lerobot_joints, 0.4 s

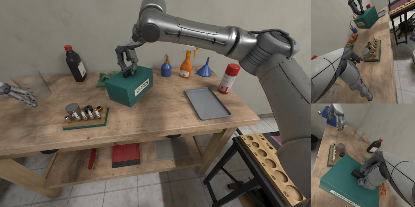R joints 91 44 -62 106 84 -67 30, 635 34 386, 0 0 -100, 58 81 0, 11, tips 16 35 134, 26 62 136, 7 62 136, -11 47 60. L joints 24 93 -10 106 117 -69 -33, 539 474 302, 0 0 -100, -58 82 0, 104, tips 9 10 133, 25 -112 135, 6 -113 135, -11 -113 131. Torso joints 657. Base. Head -8 42. Camera 138 -9 641, 73 -10 -67, -14 -99 0
{"right_j1.pos": 90.6, "right_j2.pos": 44.4, "right_j3.pos": -61.6, "right_j4.pos": 106.3, "right_j5.pos": 83.9, "right_j6.pos": -67.4, "right_j7.pos": 29.9, "right_grip.pos": 10, "right_thumb_x.pos": 16.1, "right_thumb_y.pos": 35.4, "right_thumb_z.pos": 134.0, "right_index_x.pos": 25.5, "right_index_y.pos": 62.4, "right_index_z.pos": 135.5, "right_middle_x.pos": 6.7, "right_middle_y.pos": 61.9, "right_middle_z.pos": 135.6, "right_ring_x.pos": -10.6, "right_ring_y.pos": 47.0, "right_ring_z.pos": 60.0, "left_j1.pos": 23.8, "left_j2.pos": 93.1, "left_j3.pos": -9.6, "left_j4.pos": 106.4, "left_j5.pos": 117.4, "left_j6.pos": -69.3, "left_j7.pos": -33.3, "left_grip.pos": 100, "left_thumb_x.pos": 8.8, "left_thumb_y.pos": 10.0, "left_thumb_z.pos": 133.1, "left_index_x.pos": 24.9, "left_index_y.pos": -112.4, "left_index_z.pos": 134.9, "left_middle_x.pos": 6.5, "left_middle_y.pos": -112.6, "left_middle_z.pos": 135.3, "left_ring_x.pos": -11.4, "left_ring_y.pos": -113.2, "left_ring_z.pos": 131.3, "t1.pos": 657.0, "forward.pos": 0.0, "left.pos": 0.0, "turn_left.pos": 0.0, "pan.pos": -7.9, "tilt.pos": 42.0}

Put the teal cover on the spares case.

{"right_j1.pos": 94.3, "right_j2.pos": 39.5, "right_j3.pos": -65.2, "right_j4.pos": 107.1, "right_j5.pos": 74.3, "right_j6.pos": -72.5, "right_j7.pos": 51.8, "right_grip.pos": 0, "right_thumb_x.pos": 16.1, "right_thumb_y.pos": 57.5, "right_thumb_z.pos": 126.0, "right_index_x.pos": 23.3, "right_index_y.pos": 52.6, "right_index_z.pos": 131.4, "right_middle_x.pos": 5.6, "right_middle_y.pos": 50.2, "right_middle_z.pos": 130.3, "right_ring_x.pos": -10.6, "right_ring_y.pos": 47.0, "right_ring_z.pos": 60.0, "left_j1.pos": 23.7, "left_j2.pos": 93.1, "left_j3.pos": -9.5, "left_j4.pos": 106.4, "left_j5.pos": 117.4, "left_j6.pos": -69.3, "left_j7.pos": -33.3, "left_grip.pos": 100, "left_thumb_x.pos": 8.8, "left_thumb_y.pos": 9.9, "left_thumb_z.pos": 133.1, "left_index_x.pos": 24.9, "left_index_y.pos": -112.5, "left_index_z.pos": 134.8, "left_middle_x.pos": 6.5, "left_middle_y.pos": -112.6, "left_middle_z.pos": 135.3, "left_ring_x.pos": -11.4, "left_ring_y.pos": -113.3, "left_ring_z.pos": 131.3, "t1.pos": 657.0, "forward.pos": 0.0, "left.pos": 0.1, "turn_left.pos": 0.0, "pan.pos": -7.9, "tilt.pos": 42.0}
